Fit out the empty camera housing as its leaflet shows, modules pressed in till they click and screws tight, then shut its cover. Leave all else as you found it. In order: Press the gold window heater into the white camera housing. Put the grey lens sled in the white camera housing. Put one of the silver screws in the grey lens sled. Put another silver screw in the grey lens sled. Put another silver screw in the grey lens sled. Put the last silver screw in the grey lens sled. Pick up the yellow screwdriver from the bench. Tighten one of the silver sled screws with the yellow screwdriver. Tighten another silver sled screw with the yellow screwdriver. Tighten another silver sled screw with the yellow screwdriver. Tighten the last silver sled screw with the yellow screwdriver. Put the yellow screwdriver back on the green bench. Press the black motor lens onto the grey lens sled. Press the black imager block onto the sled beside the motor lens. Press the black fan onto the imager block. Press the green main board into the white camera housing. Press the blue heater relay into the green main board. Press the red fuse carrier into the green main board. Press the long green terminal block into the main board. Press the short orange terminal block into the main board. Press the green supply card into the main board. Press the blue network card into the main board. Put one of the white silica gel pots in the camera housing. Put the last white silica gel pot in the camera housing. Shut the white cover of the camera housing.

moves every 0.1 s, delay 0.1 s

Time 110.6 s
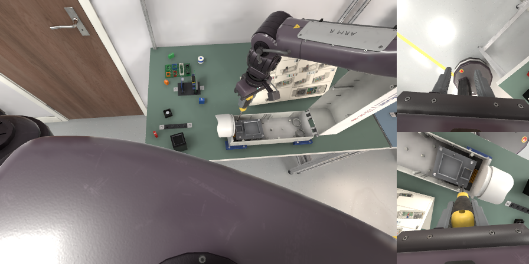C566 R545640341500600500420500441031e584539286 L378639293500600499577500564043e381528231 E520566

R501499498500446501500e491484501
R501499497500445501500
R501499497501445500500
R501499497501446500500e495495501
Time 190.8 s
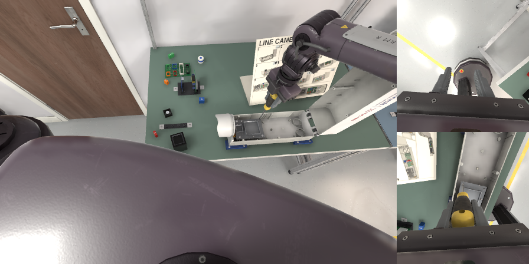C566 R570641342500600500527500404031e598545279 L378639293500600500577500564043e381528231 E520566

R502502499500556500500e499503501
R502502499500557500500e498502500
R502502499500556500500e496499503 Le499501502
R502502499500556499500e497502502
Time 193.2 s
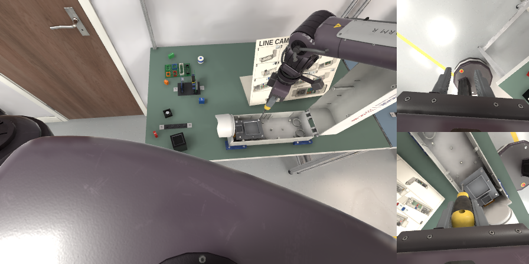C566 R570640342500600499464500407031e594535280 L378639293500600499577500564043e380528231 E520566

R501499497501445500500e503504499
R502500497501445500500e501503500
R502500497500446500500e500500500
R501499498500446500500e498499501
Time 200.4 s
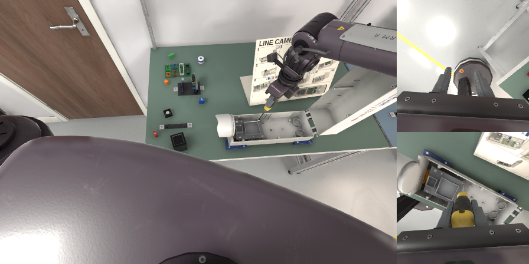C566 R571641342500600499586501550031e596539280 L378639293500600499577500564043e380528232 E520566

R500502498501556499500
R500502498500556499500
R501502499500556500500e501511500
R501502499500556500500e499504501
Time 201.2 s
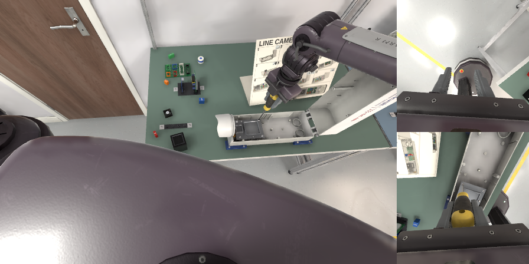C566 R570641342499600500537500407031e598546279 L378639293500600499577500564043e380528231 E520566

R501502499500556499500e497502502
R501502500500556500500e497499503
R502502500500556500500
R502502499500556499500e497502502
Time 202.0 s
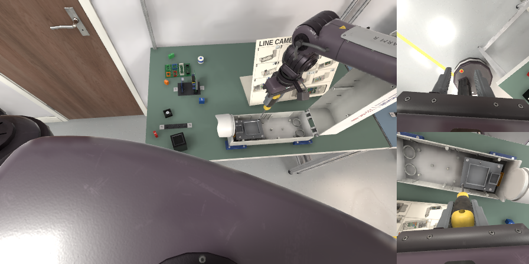C566 R570642343500600500403500476031e598546279 L378640293500600499577500564043e380529231 E520566

R502502499500552500500
R502502498500532500500
hold
R501502498500502500500
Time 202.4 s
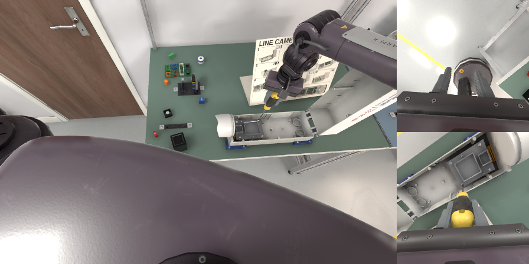C566 R571642343500600500407500535031e598548279 L378639293500600499577500564043e380528231 E520566

hold
hold
R501498498500497500500e498494502
R500495498500491500500e498487502 Le499501502
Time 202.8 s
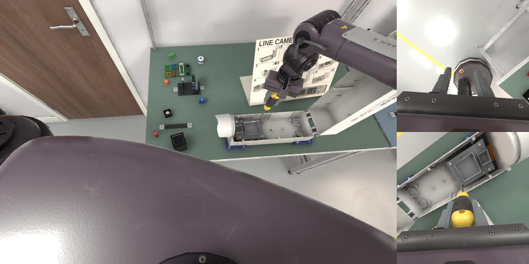C566 R571642343500600500407500536031e598549279 L378639293500600499577500564043e380528231 E520566

R500494498500473500500e495484503
R499496498501455500500e494486503
R499498498500447500500e495490503
R499499498500446500500
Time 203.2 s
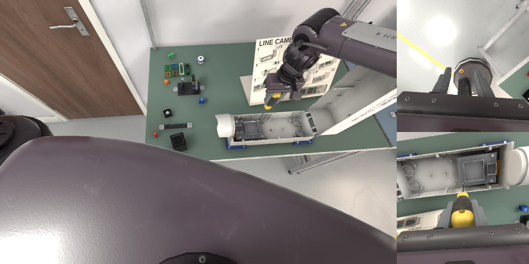C566 R570640343500600500401500486031e597542279 L378639293500600499577500564043e380528231 E520566

R499500498500446500500
R500500497500445500500e494486502
R500499497500445500500
R500498497500446500500
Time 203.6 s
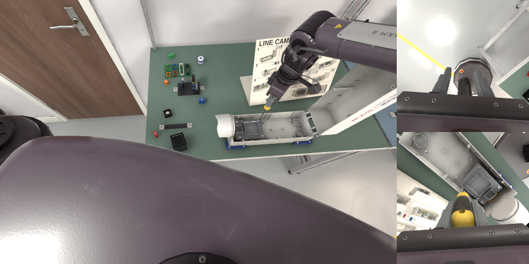C566 R570640343500600500445500416031e595537280 L378639293500600499577500564043e380528231 E520566

R501498496500446500500e499496500
R502499497500445501500e502502499
R502500497500445501500
R502500497501446500500e500500500
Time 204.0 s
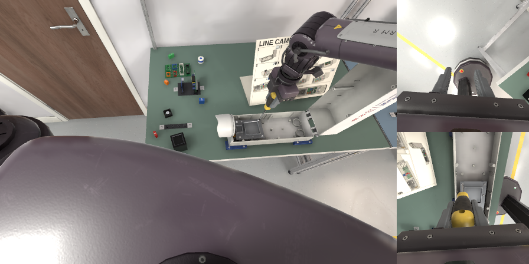C566 R570640342500600499527499404031e594535280 L378639293500600499577500564043e380528231 E520566

R501498498501446500500e503504499
R502499497500446500500e501504500
R502499498500445500500e498499501
R502499498500445500500e498499501
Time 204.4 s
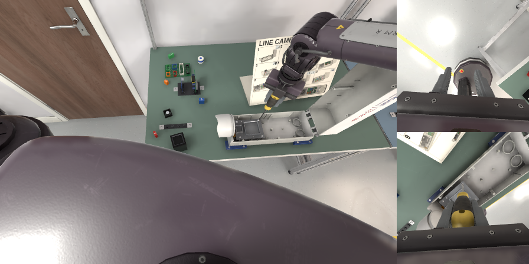C566 R570640341500600500590500456031e595535280 L378639293500600499577500564043e380528231 E520566

R502499499500445500500e499501501
R502499500500446500500e499501501
R502499500500446501500e499502501
R502500499500445501500e499502501
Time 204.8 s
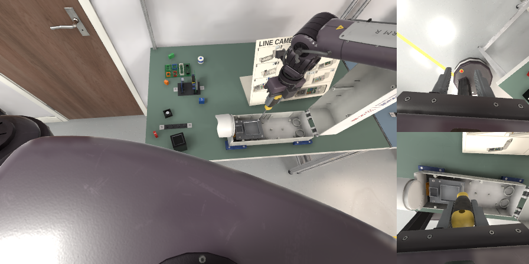C566 R571640342500600500593500538031e595535280 L378639293500600499577500564043e380528231 E520566

R501499499500445500500e499502501
R501499500501449500500
R501503499500469500500
R500506499500493500500
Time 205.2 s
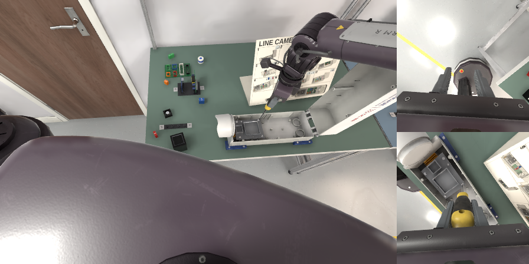C566 R571640342500600500540500592031e594534280 L378639293500600499577500564043e380528231 E520566

R500504498500522500500
R501502498500545500500
R501502497501555500500
R501502497501557500500
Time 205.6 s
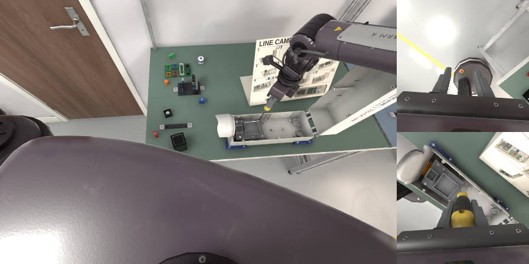C566 R571642342500600499574500568031e595537281 L378640293500600499577500564043e381528231 E520566

R501502498501556500500
R500502498500556500500e503512499
R500502499500556500500
R500502499500556499500
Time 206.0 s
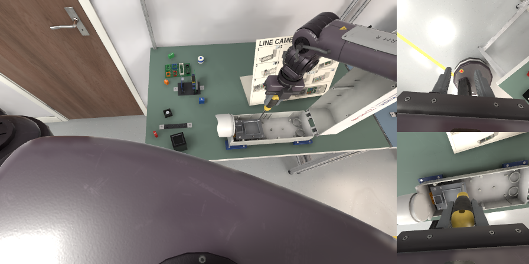C566 R570641342500600500599500489031e598543279 L378639293500600499577500564043e380528231 E520566

R500502499500557499500e500507500 Le499499502
R501502499501557500500e501504500
R501502499501557500500e498501501 Le499499502
R501502499500556499500e496498503
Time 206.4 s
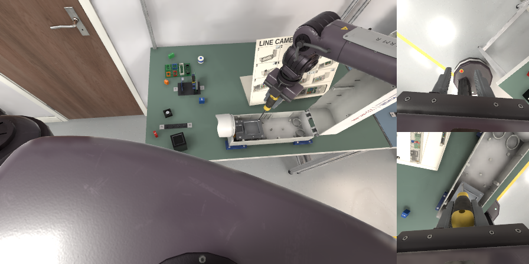C566 R570641342499600500556500417031e599546279 L378639293500600499577500564043e381528231 E520566

R500502500500556499500e496502503
R501502500500556499500e497501503
R502502500500556500500e498501502
R502502499500557500500e499502502
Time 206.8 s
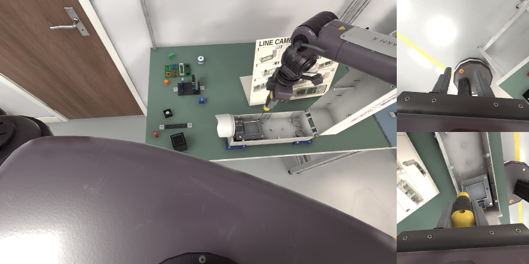C566 R570641343500600500475500403031e598546279 L378639293500600499577500564043e380528232 E520566

R502502499500557500500e498501502
R502502499500556500500e498502502
R502502499500556500500e498502502
R502502499500556500500 Le501503499
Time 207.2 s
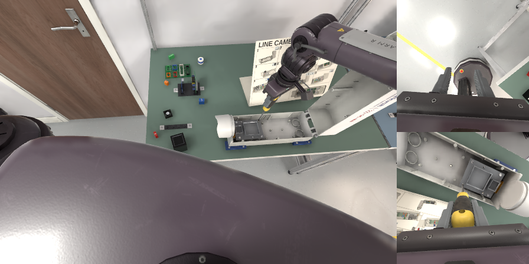C566 R570643343500600500410500456031e598547279 L378641293500600499577500564043e380529232 E520566

R502502499500556500500e499503501
R503502498500553500500
R502502498500533500500
R502502498500511500500
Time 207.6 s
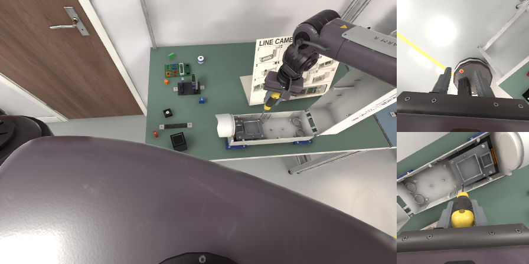C566 R571641343500600500405500532031e598547279 L378639293500600499577500564043e381528232 E520566

hold
R501502498500501500500
hold
R501501498500500500500
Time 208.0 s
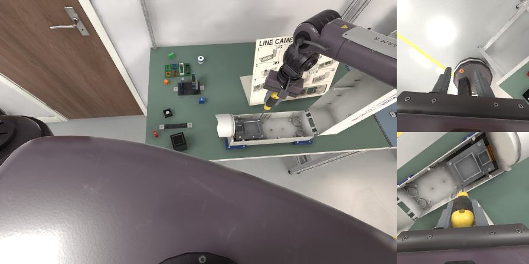C566 R571641343500600500407500536031e598548279 L378639293500600499577500564043e381528232 E520566

R501498498500497500500
R501495498500491500500e499493502
R500494498500473500500e497488503
R499496498500455500500e496488503
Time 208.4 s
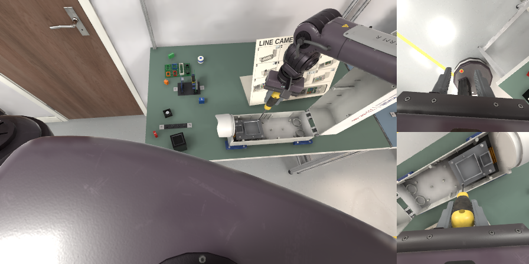C566 R571640343500600500403500524031e598547279 L378639293500600499577500564043e380528231 E520566

R498499498500447500500e494488504
R499499498500445500500
R500498498501446500500
R500500497500446500500e494486502
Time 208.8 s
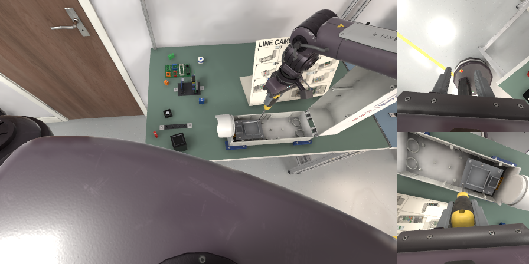C566 R570641343500600500416500446031e596542280 L378640293500600499577500564043e380528232 E520566

R500499497500445500500
R500498497500445500500
R500499497500446500500e495493502
R501499497500446500500e500500500
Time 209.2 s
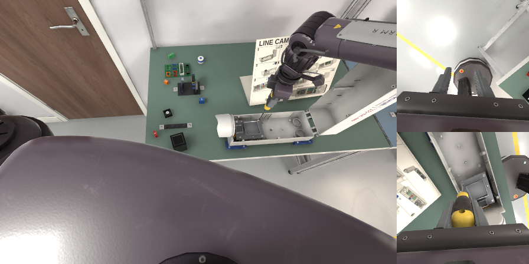C566 R570640342500600500485500401031e594535280 L378639293500600499577500564043e380528231 E520566

R502499497500445501500e500500500
R502500497500445500500e500500500
R502499498501446500500e499501501
R502499498500445500500e502502499
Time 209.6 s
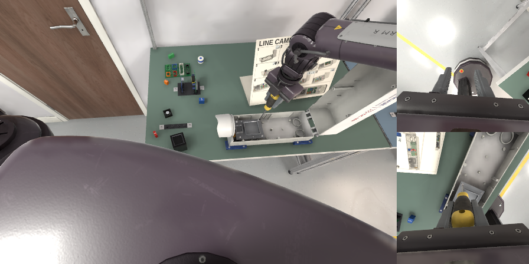C566 R570640341500600500564500423031e594535280 L378639293500600499577500564043e380528231 E520566

R502499498500445500500e499502501
R502499498500445500500e499498500
R502499499500445501500e499501501
R502499499500446501500e499502501
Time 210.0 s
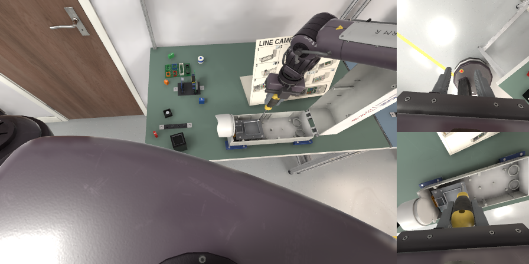C566 R571640341500600500600500497031e595534280 L378639293500600499577500564043e380528231 E520566

R502499499500446500500e498499501
R501499499501445500500e497500502
R501499500500445500500e499502501
R501500500500449500500e498503502
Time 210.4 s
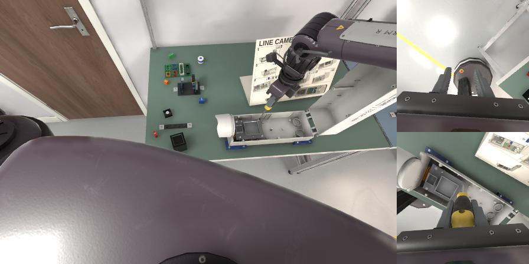C566 R571640342500600500568500573031e595534280 L378639293500600499577500564043e380528231 E520566

R501503500500469501500
R501507498500493500500e501510501
R500505498500520500500
R501502498500542500500
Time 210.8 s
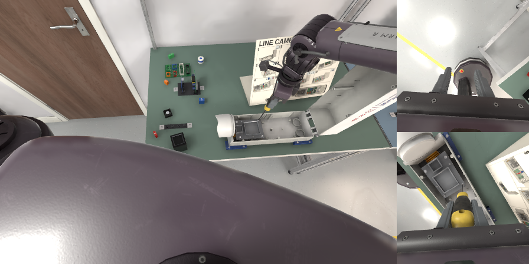C566 R571642342500600500542500591031e595536280 L378639293500600499577500564043e380528232 E520566

R501502497501551500500
R501502497501552500500
R500502498500552500500e503510499
R500502498500552500500
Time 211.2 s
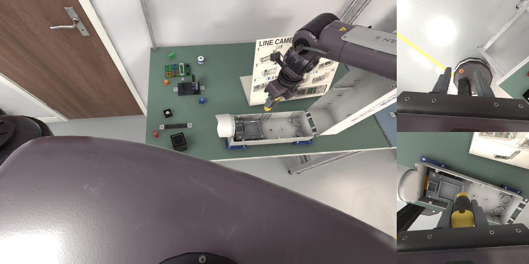C566 R571641342500600500593500537031e598542279 L378639293500600499577500564043e380528232 E520566

R500502498500552499500
R500502499500552500500e501510501
R500502499501552500500e500503501
R500502499501553499500 Le499501501
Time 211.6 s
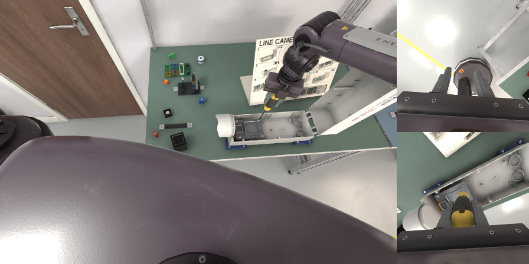C566 R570642342499600499592500461031e599546279 L378639293500600499577500564043e381528232 E520566

R500502499500553499500e497503501
R501502499500552500500e498497503
R501502499500552500500e498499502
R501502500500552499500e496501503
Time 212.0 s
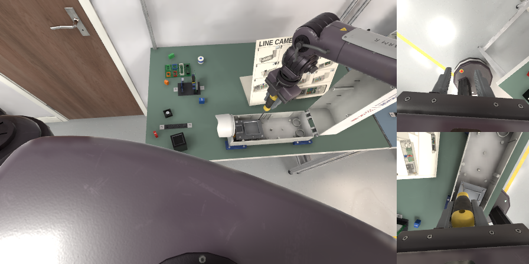C566 R570642342499600500536500407031e599546279 L378640293500600499577500564043e380528232 E520566

R501502500500552499500e497503504
R501502499500552499500e497500503
R502502499500552500500e499502502
R502502499500552500500e499502503
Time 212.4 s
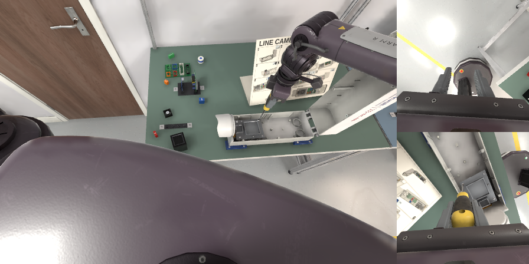C566 R570642343500600500460500409031e598546279 L378639293500600499577500564043e381528232 E520566

R502503499500553500500e498502502
R502503499500550500500e498501502
R502503499500532500500
hold
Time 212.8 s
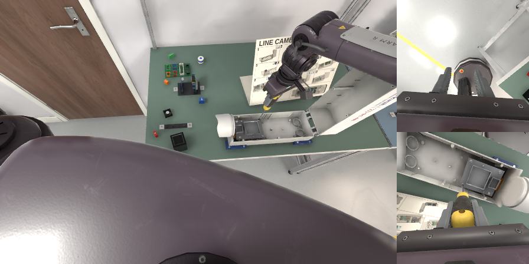C566 R570641343500600500410500457031e598546280 L378639293500600499577500564043e380528232 E520566

hold
hold
R501503498500510500500
R501503498500518500500
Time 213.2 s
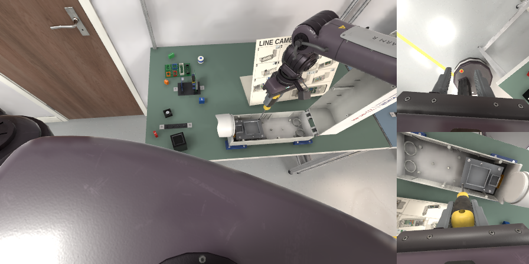C566 R570641343500600500408500462031e597546280 L378639293500600499577500564043e381528232 E520566

R502503498500520500500e499501502
R502503498500519500500e498498502
R501503498500513500500
hold
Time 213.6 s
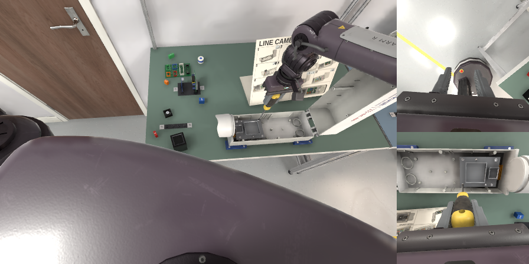C566 R570642343500600500401500485031e597546280 L378639293500600499577500564043e380528232 E520566

hold
R501502498500500500500
R501500498500497500500
R501494498500497500500
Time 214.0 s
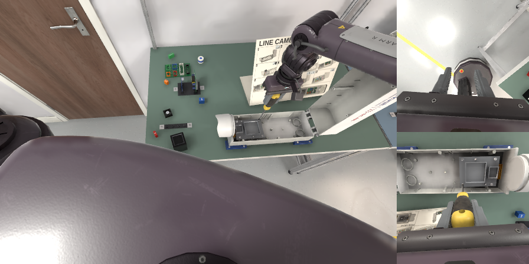C566 R570642343500600500401500485031e597546280 L378639293500600499577500564043e380528232 E520566

R500487498500494500500
R499486498500476500500e498485501
R498490497500456500500e494483503
R498493496500448500500e495485502
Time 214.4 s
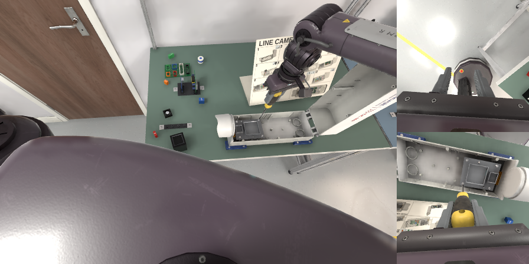C566 R570637343500600500409500458031e597543279 L378639293500600499577500564043e380528231 E520566

R497494495500447500500e497485500
R496496494500447500500e496484500
R495498491500446500500e496485500
R492499488500446500500e496487500
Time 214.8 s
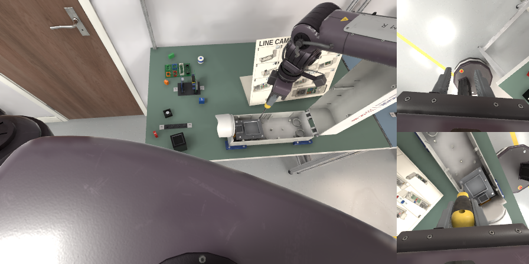C566 R568636341500600500470500405031e596535279 L378639293500600499577500564043e380528231 E520566

R490499487500447500500e494484500
R489499486500447501500e497489499
R488499485500446501500e500494498
R487499484500446500500e500496499
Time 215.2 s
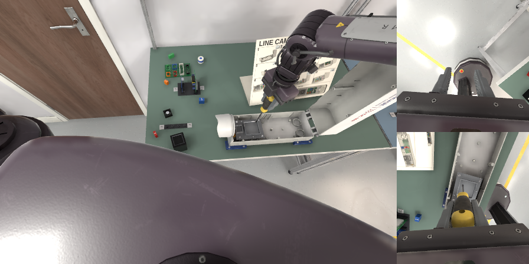C566 R563636336500600500550500413031e595529279 L378639293500600499577500564043e380528231 E520566

R487499483500447500500e499495499
R487499484500447500500e498493499
R487499484500446500500e498496500
R487499485500446501500
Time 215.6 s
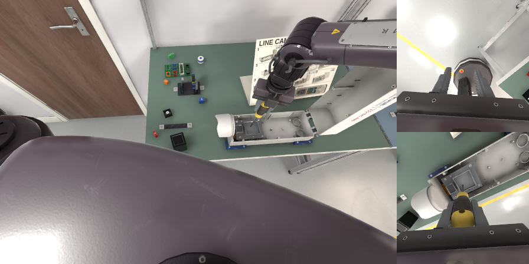C566 R557635329501600500598499479031e595526278 L378639293500600499577500564043e380528231 E520566

R487499486500447501500e497496501
R488499487500447500500e496496501
R490500487500446500500e493493502
R491499489500446500500e495496502
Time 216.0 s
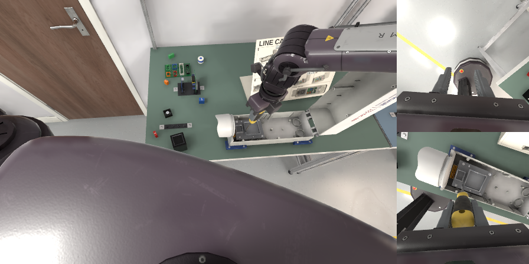C566 R551635324500600500581500558031e594524278 L378639293500600499577500564043e380528231 E520566

R492499492500447500500e495497502
R494500494500447501500e495499502
R496499496500446501500e497498501
R498501498500446500500e498501502
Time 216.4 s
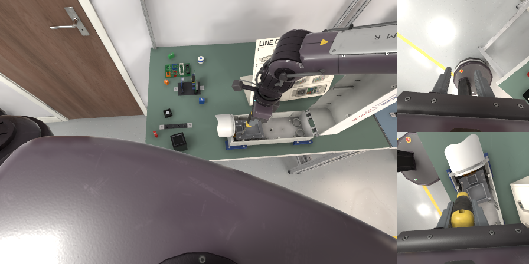C566 R548636321500600500512500599031e592522278 L378639293500600499577500564043e381528231 E520566

R500504499500447500500
R500505500500447500500
R499503500500450500500
R500501499500469500500
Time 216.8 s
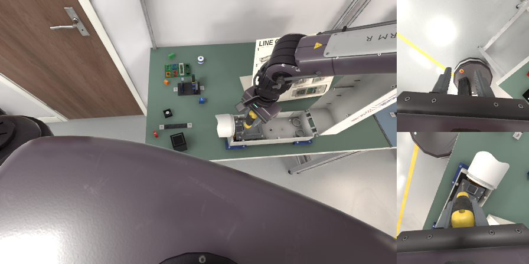C566 R547638321500600500435500576031e589521279 L378639293500600499577500564043e380528231 E520566

hold
hold
R501499499
hold
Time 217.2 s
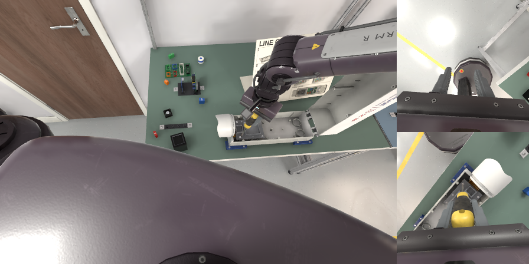C566 R547638321500600500423500563031e587519280 L378639293500600499577500564043e381528231 E520566

hold
R500502499
R500505499
R500506499500504500500
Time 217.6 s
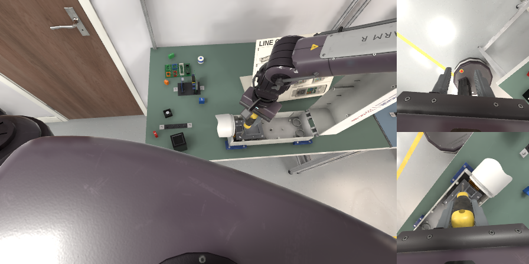C566 R547639321500600500423500564031e587519280 L378639293500600499577500564043e380528231 E520566

R501505499500511500500
R501502498501528500500
R501501497501545500500
R502501497500553500500
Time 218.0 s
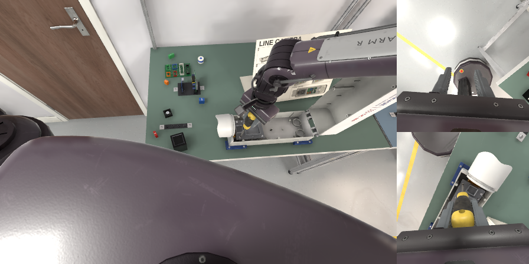C566 R547641321501600500447500585031e588523281 L378639293500600499577500564043e381528231 E520566

R502500497500555501500
R501500497500555501500
R500500497500554500500e507513499
R500500497500554500500
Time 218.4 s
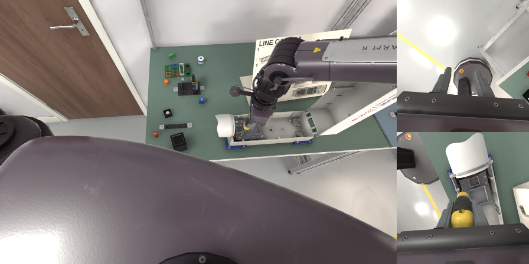C566 R547641321500600500528500596031e594530279 L378639293500600499577500564043e380528231 E520566

R500500497501555500500
R500500497501555500500
R500500498500554500500
R499500499500554500500
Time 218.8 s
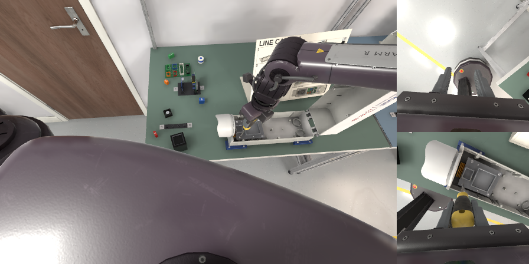C566 R547641320500600500590500543031e598536278 L378639293500600499577500564043e381528231 E520566

R499501499500555500500e502511500
R499501499500555500500
R499501499501554500500e501509500
R499501499501554500500e499503501
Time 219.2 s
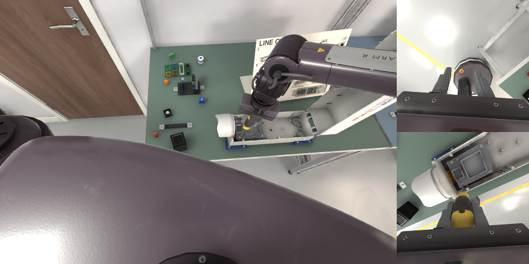C566 R546640320500600499592500461031e599542278 L378639293500600499577500564043e381528231 E520566

R500501500500555500500
R500501500500555500500e497500502
R500501500500554500500
R500501500500554499500e496499503 Le500500502
